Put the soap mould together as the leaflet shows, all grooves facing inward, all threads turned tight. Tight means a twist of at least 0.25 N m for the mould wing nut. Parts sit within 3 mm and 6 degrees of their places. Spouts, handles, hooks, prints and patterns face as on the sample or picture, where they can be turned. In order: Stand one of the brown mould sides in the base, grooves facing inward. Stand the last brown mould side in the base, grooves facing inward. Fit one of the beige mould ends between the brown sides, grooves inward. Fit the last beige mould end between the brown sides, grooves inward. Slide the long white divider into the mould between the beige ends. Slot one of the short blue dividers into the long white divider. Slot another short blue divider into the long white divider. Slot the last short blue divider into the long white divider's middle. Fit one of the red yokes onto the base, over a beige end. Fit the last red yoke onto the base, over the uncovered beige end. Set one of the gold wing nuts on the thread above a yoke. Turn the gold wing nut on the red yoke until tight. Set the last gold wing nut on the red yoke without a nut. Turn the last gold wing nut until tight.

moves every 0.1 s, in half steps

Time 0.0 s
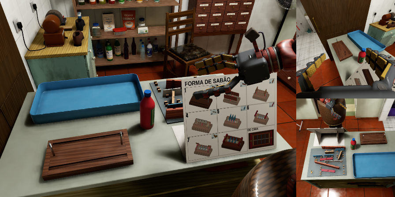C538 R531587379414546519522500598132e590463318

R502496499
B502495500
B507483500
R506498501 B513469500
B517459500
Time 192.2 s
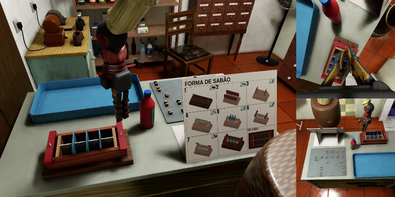C538 R472629386500600501563501423014e539483352

R495584492
R504570502
R504548502
R503522501
hold
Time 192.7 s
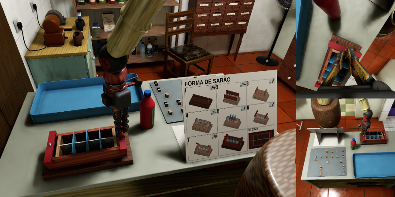C538 R471643387499600501564501423014e532492356

hold
hold
hold
hold
R504496500
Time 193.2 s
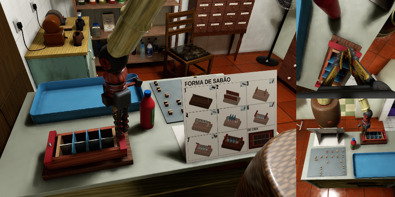C538 R471643387499600501564501423014e532492356

R506496501
R506496501
hold
hold
R503498501
R501502502
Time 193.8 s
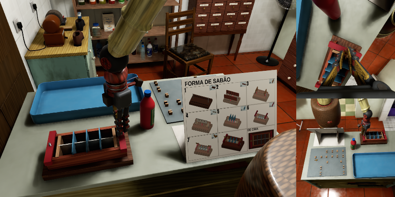C538 R472643387499600501564501423014e532492356

R501506502
R500510500
R502508499
R502502499
hold
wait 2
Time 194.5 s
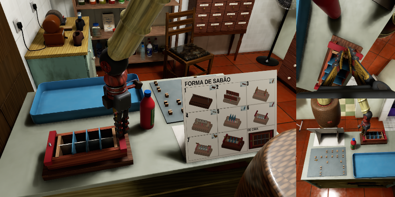C538 R471646387499600501564501423014e531494357

R503500501
R502504499
R502504499
R502504499
hold
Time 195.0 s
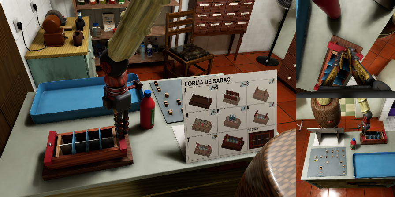C538 R471646387499600501564501423014e530495357

hold
R502504499500546500500
R502504499498592501500
R502504499499612503500
R502504499501614502500
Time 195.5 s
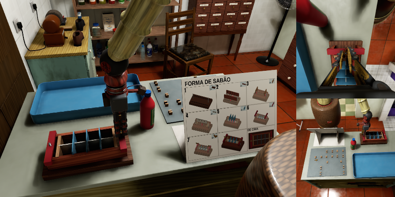C538 R472646387499600500517501401014e530495357

R502504499500616500500
R502504499499608503500
R502504499501568502500
R500504500500528500500
Re485500510
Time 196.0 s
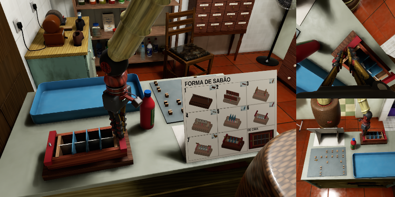C538 R472646387499600500448500415014e530495357

hold
hold
hold
R500504500501500502511
hold
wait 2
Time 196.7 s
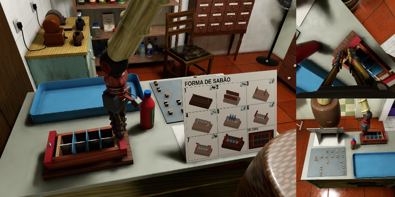C538 R472646387499600500447500415016e530495357

hold
hold
hold
hold
R505494497
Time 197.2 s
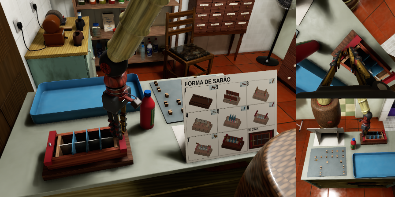C538 R471647387499600501447500415025e530495357

R507476496
R509458499500500500475
R525462513
R543486523
R550512520
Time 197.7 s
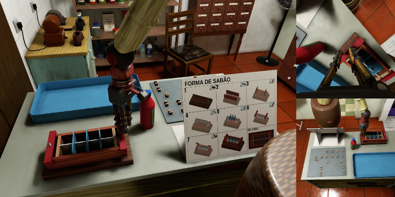C538 R477642390499600500447500415025e534490358

R543526501500498500500
R517518466500494500500
R485504439500492500500
R460496443502490499500
R447496467500488500500
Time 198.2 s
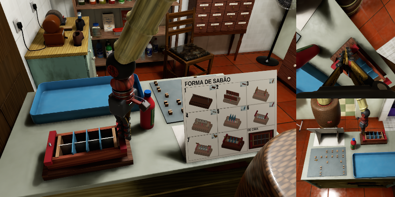C538 R475645381499600501453500412000e532491354

R441494499500488500500
R447496524499490503500
R460498542499490503500
R475496554499488503500
R499496555501488502500
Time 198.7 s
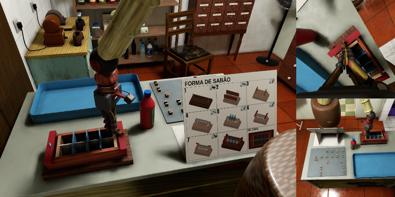C538 R464646389499600500462500407000e527497357

R521496548501490502500
R548496524501490502500
R567496498500488500500
R573496478502488499500
R565498469502488499500
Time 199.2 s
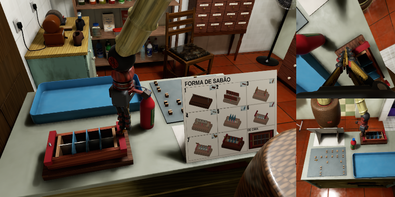C538 R478645392498600501472500404000e533493360

R535498457500490500500
R506498449500490500500
R477500451499488498500
R456498459499488498500
R442496482500490500500
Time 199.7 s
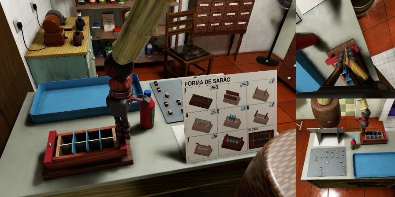C538 R474646381499600501481500402000e532492354

R441496504501490502500
R453496527500488500500
R461494543498488501500
R482496554499490503500
R508498554501490502500
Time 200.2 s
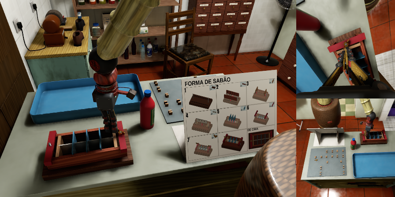C538 R464646390499600500491500400000e527497357

R539496537501488502500
R562496516501488502500
R576496497500490500500
R573498485502490499500
R548496468502488499500
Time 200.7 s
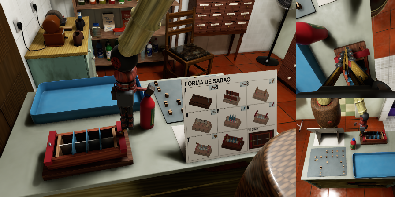C538 R479646392498600501501501400000e534493360

R519498451500488500500
R489500445499488498500
R468498449499490498500
R451496467500490500500
R445496487500488500500
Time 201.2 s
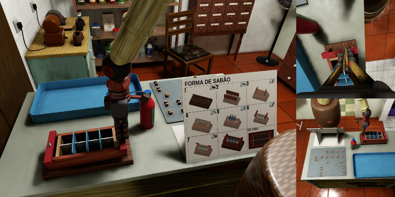C538 R473646381499600501511501401000e531492354

R446496512500488500500
R449496532499488503500
R468496546499490503500
R492496552501490502500
R528496544501490502500
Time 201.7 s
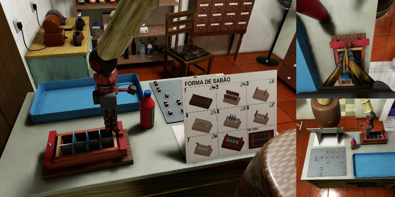C538 R464646390498600501521501402000e527498358

R555496532501488502500
R573496518500488500500
R572494509500490500528
R546482502
R513472494502498499500
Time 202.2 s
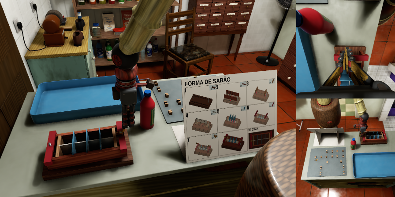C538 R478644394497600500529501404000e535493361

R479476471
R463492448
R471498457
R491498482
hold
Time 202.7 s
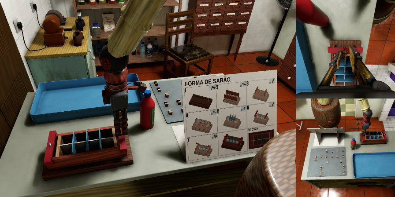C538 R472643387498600501529502404028e532492356

hold
R503496501
hold
R501496497
R501496497
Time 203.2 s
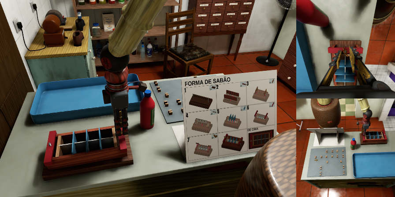C538 R472643387498600501529501404028e532492356

hold
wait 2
R502504499500496500500
R500512500500492500500
R502520499
R503520501
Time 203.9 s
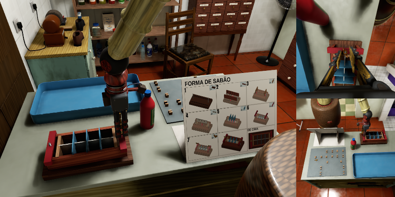C538 R472645387498600501532501405028e531494356

R503512501500500500500
hold
hold
R502498499500500500472
hold
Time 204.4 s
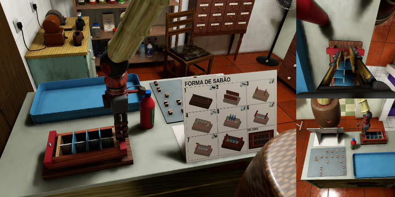C538 R471647387499600500532501405028e530495357

hold
hold
hold
hold
hold
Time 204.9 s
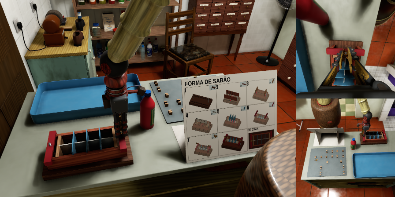C538 R471647387499600500532501405015e530495357

hold
hold
hold
hold
hold
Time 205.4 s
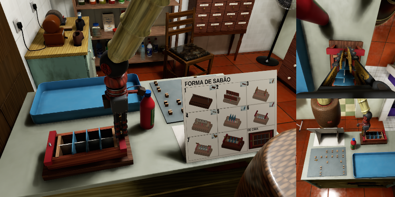C538 R471647387499600501532501405014e530495357

R503498498500540500500
R503498498500580500500
R503498498500600500500
R503498498501602502500
R503498498499600503500
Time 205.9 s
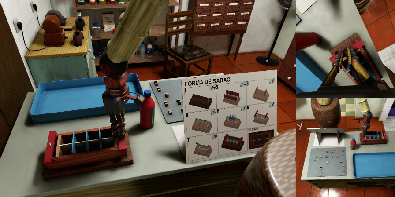C538 R471647387499600501461500408014e530495357

R502498496499600503500
R502498496501602502500
R502498496501602502500
R502498496501602502500
R501498497501602502500
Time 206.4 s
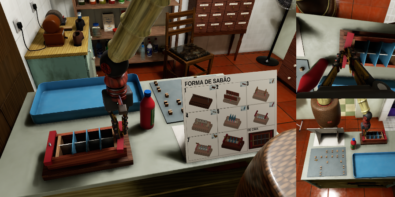C538 R472647387499600500404499473014e530495357

R501498497501602502500
R501498497501602502500
R501498497501600502500
R502498499501594502500
R502498499501560502500
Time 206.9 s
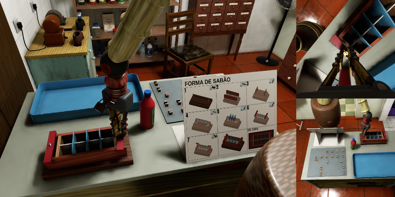C538 R472647387499600500417499556014e530495357

R502498499501524502500
hold
hold
R502498499501544502500
R502498499501588502500
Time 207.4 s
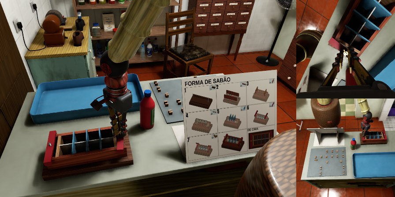C538 R472647387499600500433499574014e530495357

R500498500501608502500
R500498500503602501500
R500498500503566501500
R500498500503528501500
hold
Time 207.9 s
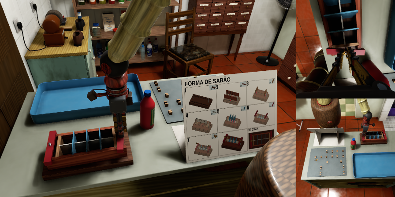C538 R472647387499600500485500599014e530496357

hold
R502498499503526501500
R502498499503552501500
R502498499503564501500
R502498499503560501500
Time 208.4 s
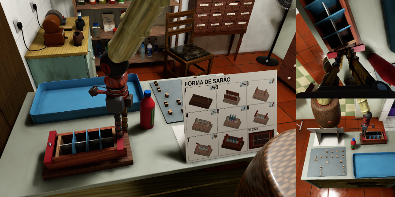C538 R472647387499600500519500598014e530496357

R502498499503540501500
hold
hold
hold
R502498499503500501532
hold
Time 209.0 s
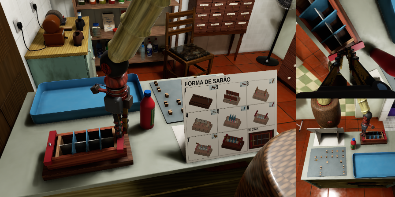C538 R472647387499600500531500595014e530496357

hold
hold
hold
hold
hold
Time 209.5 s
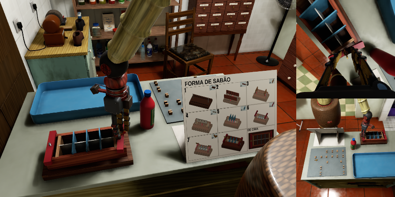C538 R471647387499600501531500595045e530495356

hold
R503498501500476500500
R503498501500432500500
R503500501500398500500
R502500499500386500500
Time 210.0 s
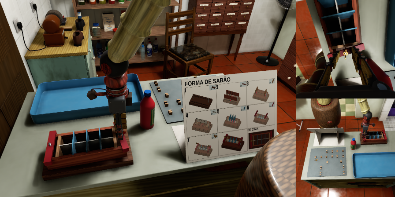C538 R471647387499600501480499598046e530495357

R503500498500384500500
R504500500502386499500
R506500501502386499500
R506502501502384499500
R504502500502386499500
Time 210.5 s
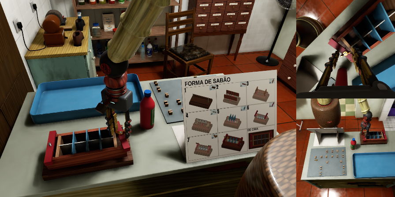C538 R471647387499600501406499533046e530495357

R504500500502386499500
R503500501500386500500
R502498499500386500500
R500496500500386500500
R502494499502386499500
